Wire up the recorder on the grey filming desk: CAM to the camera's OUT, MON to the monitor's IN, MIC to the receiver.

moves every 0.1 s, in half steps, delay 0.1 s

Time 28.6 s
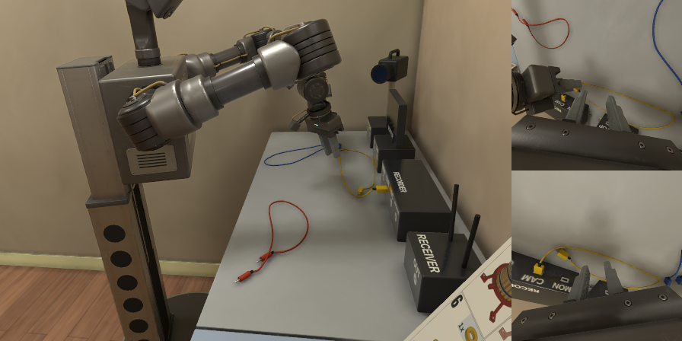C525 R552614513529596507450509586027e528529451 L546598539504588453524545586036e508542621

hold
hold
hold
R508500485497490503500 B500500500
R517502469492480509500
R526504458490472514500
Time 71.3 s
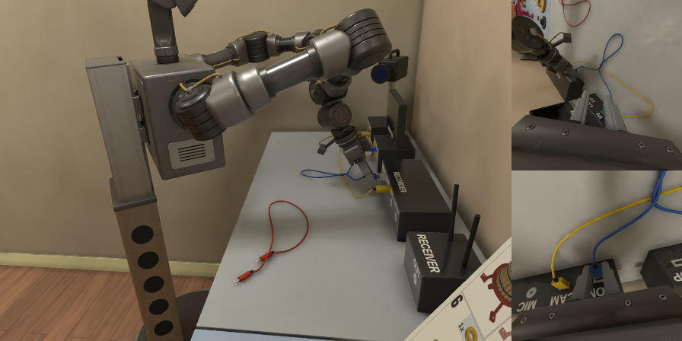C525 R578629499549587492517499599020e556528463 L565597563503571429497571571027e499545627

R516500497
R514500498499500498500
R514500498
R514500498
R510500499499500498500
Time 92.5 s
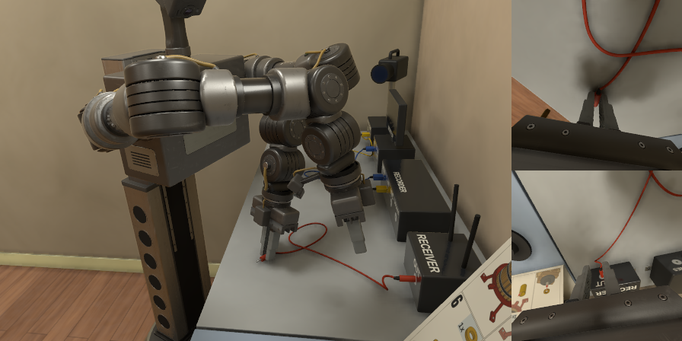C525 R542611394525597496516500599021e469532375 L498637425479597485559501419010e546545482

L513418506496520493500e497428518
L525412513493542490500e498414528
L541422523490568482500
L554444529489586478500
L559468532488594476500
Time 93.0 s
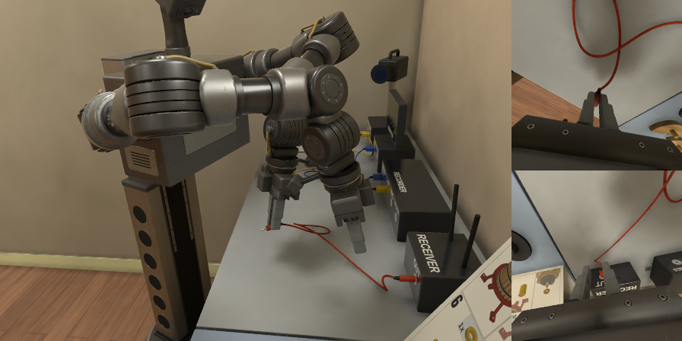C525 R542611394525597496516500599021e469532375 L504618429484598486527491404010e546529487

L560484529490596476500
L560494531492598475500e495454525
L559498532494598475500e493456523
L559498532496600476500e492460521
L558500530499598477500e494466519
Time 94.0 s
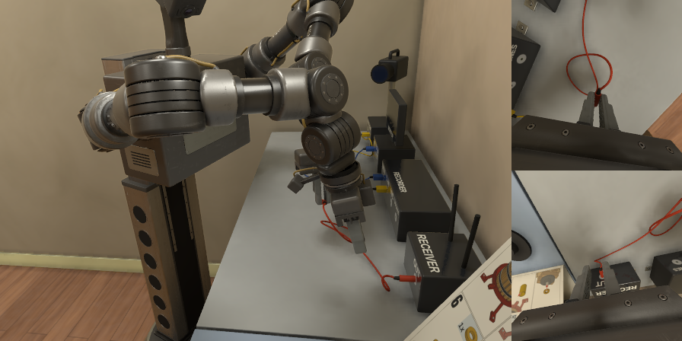C525 R542611394525597496516500599021e469532375 L536615445505599491400505500010e544507501

L560500531512598479500e519500519
L560500531512600479500e523502520
L559500532515600481500e526504523
L559504532517600482500e528510520
L559510532520598483500e532520521
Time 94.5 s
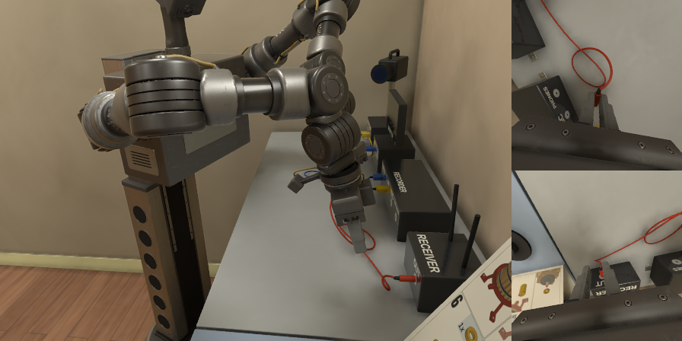C525 R542611394525597496516500599021e469532375 L550615452515599493431515571010e549507505

L555522528522594482500e539534517
L553534527520588483500e533534510
L546544525519576488500e528536502
L535546518516560491500e527542500
L523540512512542492500e522538497
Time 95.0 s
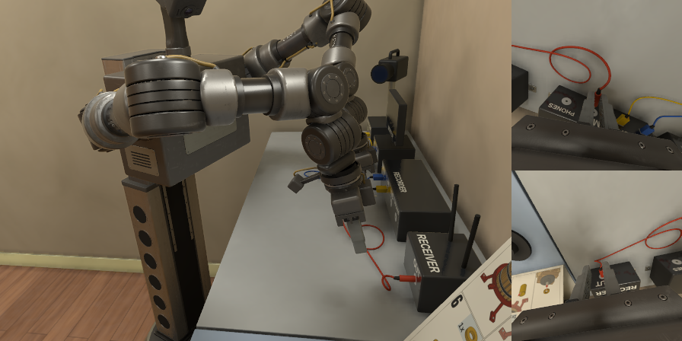C525 R542611394525597496516500599021e469532375 L563623459524597496504503600010e559517509

L515532508506526494500
L506516504503512497500
hold
hold
L500498500
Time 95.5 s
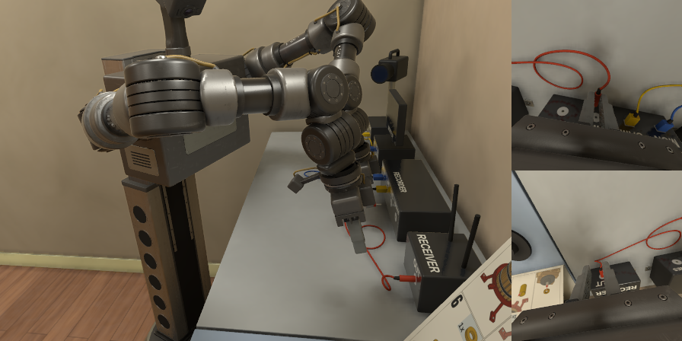C525 R542611394525597496516500599021e469532375 L565628460526597496516500599010e560520508

hold
hold
hold
L515500508
L532500513
L533500512499500503500
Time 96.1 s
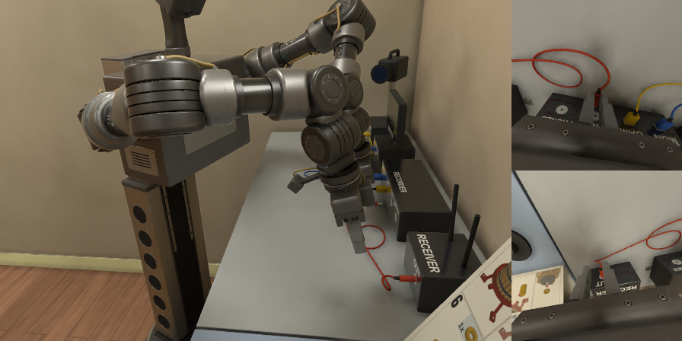C525 R542611393525597496516500599021e469532375 L567628461526596496516499599010e561520509

L527500504
L519500500
L512500498
L512500498
L512500498501500497500
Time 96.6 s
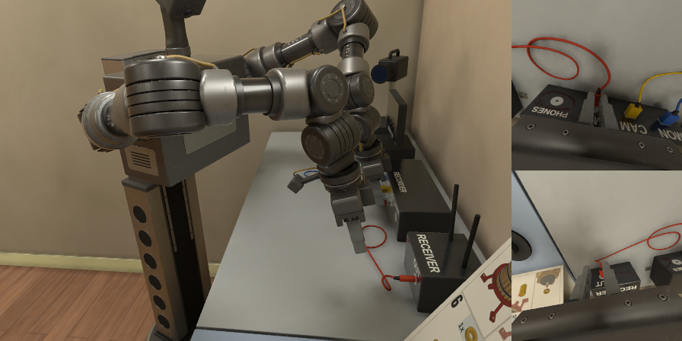C525 R542611393525597496516500599021e469532375 L573628462525597496516500599010e563521512

L510500499
L506500500499500498500
hold
hold
L514500498
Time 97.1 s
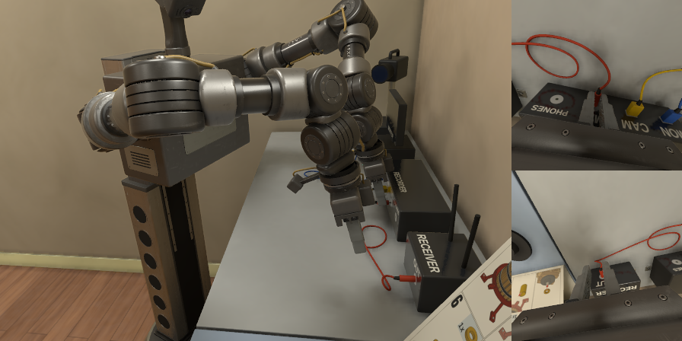C525 R542611394525597496516500599021e469532375 L574628462525597496517500599010e563521512

L524500496
L532500494499500496500
L532500496
L532500494
hold
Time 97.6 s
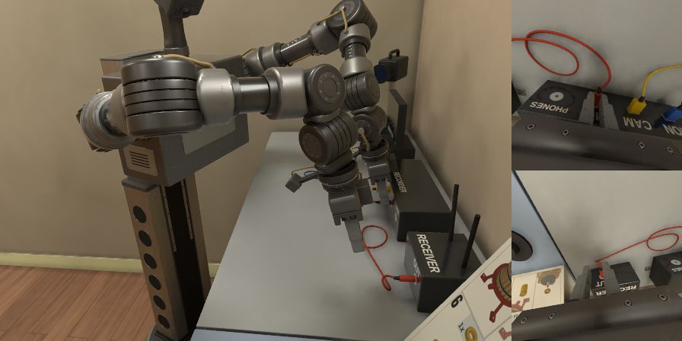C525 R541610394525597496516500599021e469532375 L576628461524597496517500599011e564523513

hold
hold
hold
L510500499499498496500
L498500501499498498500
L496500501
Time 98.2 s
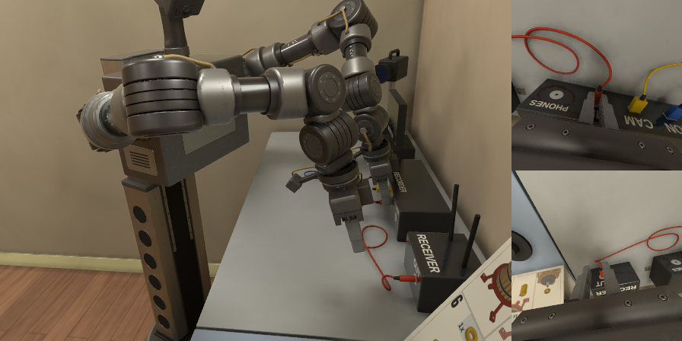C525 R542610394525597496516500599021e469532375 L577628461524597496517500599010e564522513

hold
hold
L498500501500500500511
hold
hold
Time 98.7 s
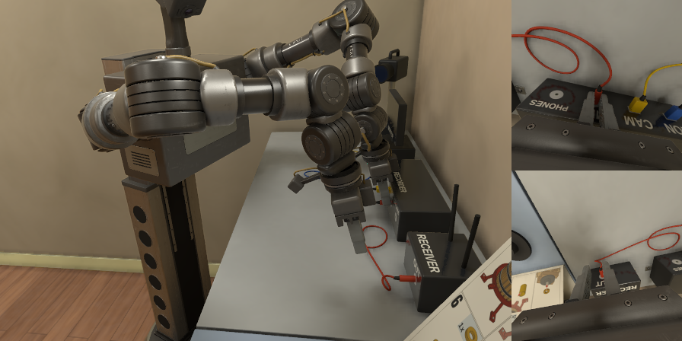C525 R542611393525597496516500599021e469532375 L577628461525597496516500599010e564522512

hold
hold
L498498501
L498496501
L494478502
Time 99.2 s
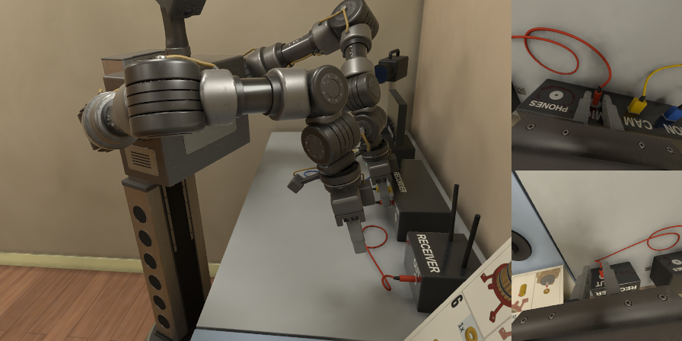C525 R542611394525597496516500599021e469532375 L576628461525597496516500599021e564522512

L488458502
L478444503
L468442506
L454444508
L447452511
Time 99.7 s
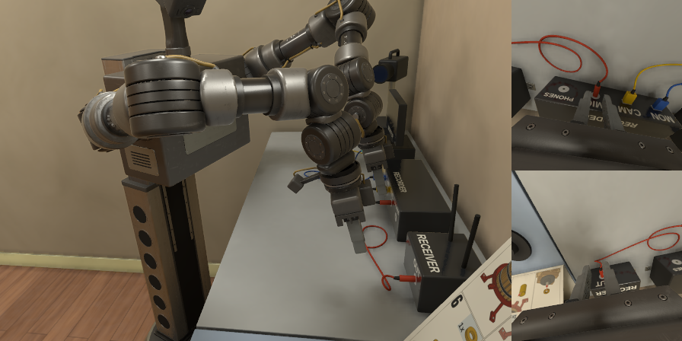C525 R542611394525597496516500599021e469532375 L572618462525597496516500599021e561515515

L446460509e472458505
L454468507
L466476505
L477484505
L489492504
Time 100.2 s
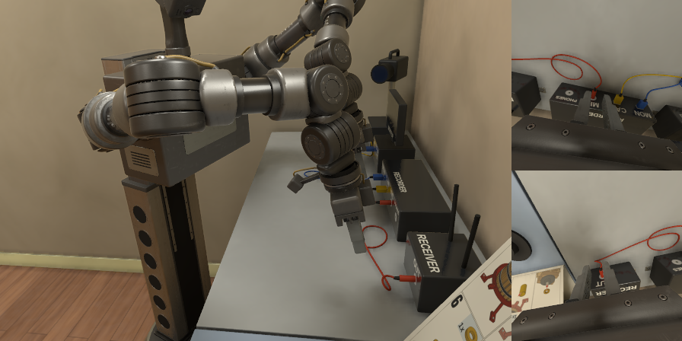C525 R542611394525597496516500599021e469532375 L560608464525597496516500599021e555505516

hold
hold
hold
hold
hold
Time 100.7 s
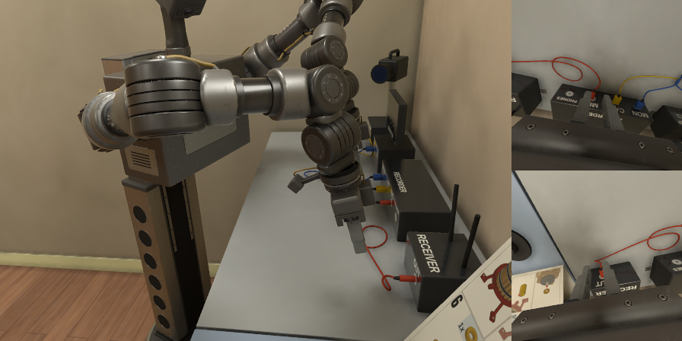C525 R542611394525597496516500599021e469532375 L559607464525597496516500599021e555505517

hold
hold
hold
hold
hold
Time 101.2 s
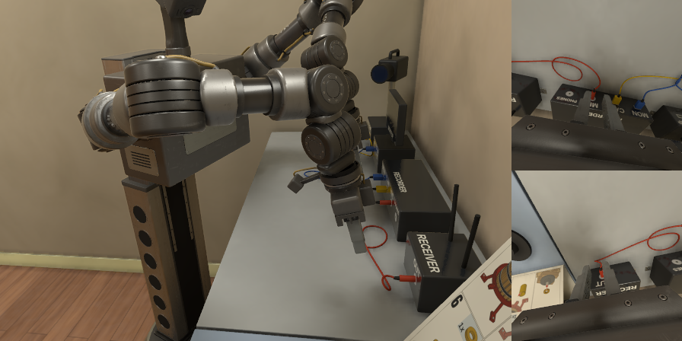C525 R542611394525597496516500599021e469532375 L559607464525597496516500599021e555505517

done
